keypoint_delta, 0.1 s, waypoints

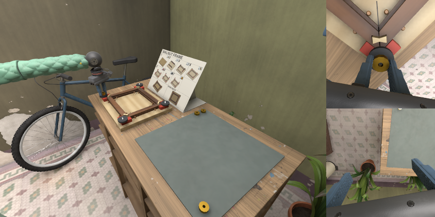R 318 36 248, 0 100 0, -77 0 64, 110. L -396 448 896, 0 100 0, -46 0 -89, 28. Base. Camera 519, -1 54 84, 100 3 0

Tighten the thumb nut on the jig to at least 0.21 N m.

R500500499500500501500499501 L500499500513501524488501475 B500500501
